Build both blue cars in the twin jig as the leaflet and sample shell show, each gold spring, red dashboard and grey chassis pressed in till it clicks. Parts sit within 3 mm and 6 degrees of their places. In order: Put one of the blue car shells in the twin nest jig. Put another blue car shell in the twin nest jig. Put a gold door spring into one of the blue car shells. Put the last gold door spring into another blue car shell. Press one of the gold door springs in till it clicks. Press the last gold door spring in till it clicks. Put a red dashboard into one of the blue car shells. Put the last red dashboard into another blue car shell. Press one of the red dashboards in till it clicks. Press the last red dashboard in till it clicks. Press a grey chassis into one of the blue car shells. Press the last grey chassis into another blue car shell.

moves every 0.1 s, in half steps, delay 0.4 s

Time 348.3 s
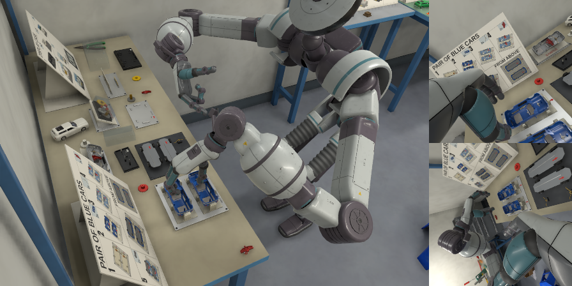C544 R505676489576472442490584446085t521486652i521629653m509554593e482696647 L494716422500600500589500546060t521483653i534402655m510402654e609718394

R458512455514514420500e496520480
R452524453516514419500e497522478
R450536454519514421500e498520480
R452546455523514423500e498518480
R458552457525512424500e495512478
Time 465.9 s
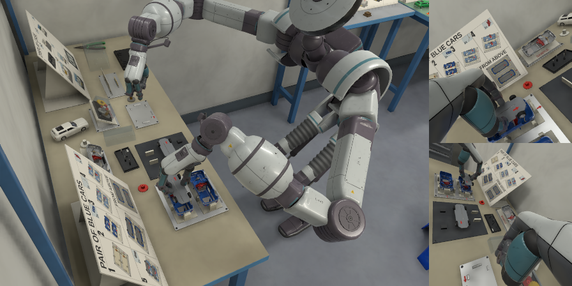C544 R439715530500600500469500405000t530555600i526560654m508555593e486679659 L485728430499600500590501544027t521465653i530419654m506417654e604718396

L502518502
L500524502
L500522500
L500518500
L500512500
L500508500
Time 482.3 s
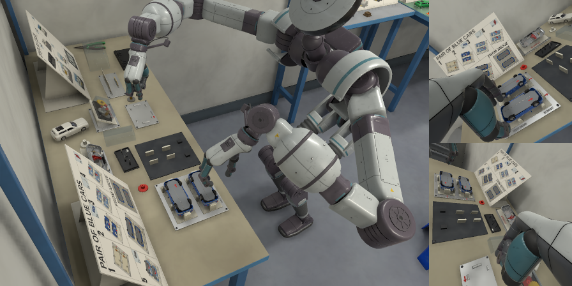C544 R439715530501600500469500405000t530555600i526560654m508555593e486678659 L520719434500600499590501544050t521477653i530407655m506407655e632707387

hold
L500500500
Ri499500500
Rt500502507i499510503m500500505
Rt497490535i498528505m499504524
Rt493461553i499553503m498530551
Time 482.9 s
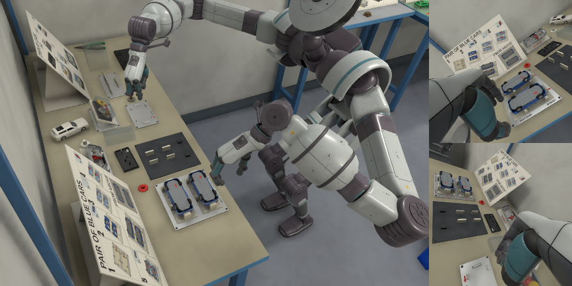C544 R439715530501600500469500405000t530555600i526560654m508555593e486679659 L526714432500600500590500543050t521477653i530407655m506407655e641701386

Rt492437544i504558498m498558554
Rt495443521m499570536
Rt498466501i505523495
Rt499485497m500525501
hold
hold
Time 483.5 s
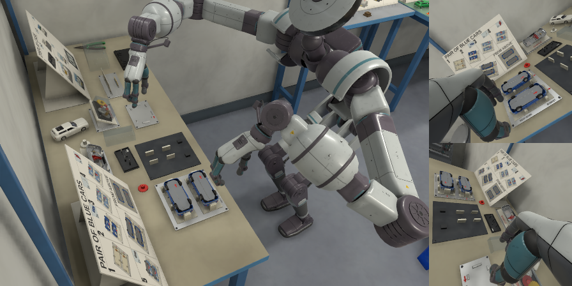C544 R439715530501600500469500405073t523511654i526615657m506593650e486679659 L526714432500600500590500543050t521477653i530407655m506407655e641701386

hold
hold
hold
hold
hold
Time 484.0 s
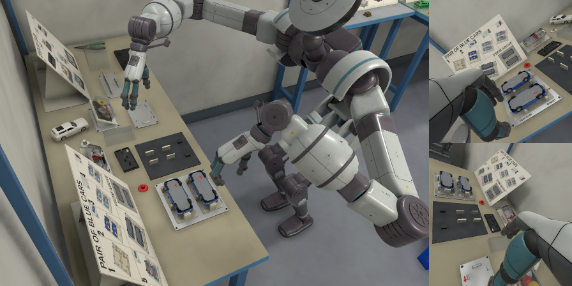C544 R439715530501600500469500405119t521486652i529627654m506630655e486679659 L526714432500600500590500543050t521477653i530407655m506407655e641701386

hold
hold
hold
hold
hold
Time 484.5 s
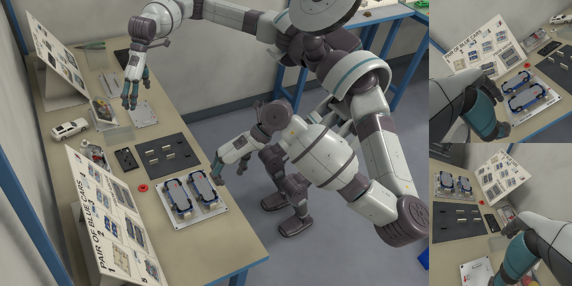C544 R439715530501600500469500405119t521486652i529627654m506630655e486679659 L526714432500600500590500543050t521477653i530407655m506407655e641701386

hold
hold
hold
hold
hold
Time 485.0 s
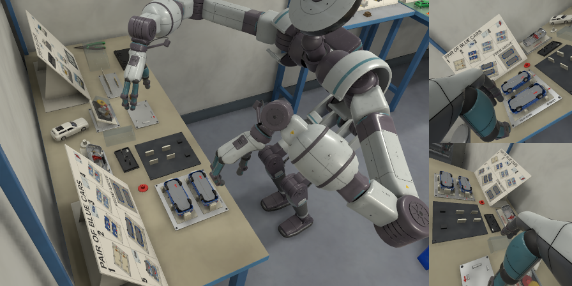C544 R439715530501600500469500405119t521486652i529627654m506630655e486679659 L526714432500600500590500543050t521477653i530407655m506407655e641701386

done
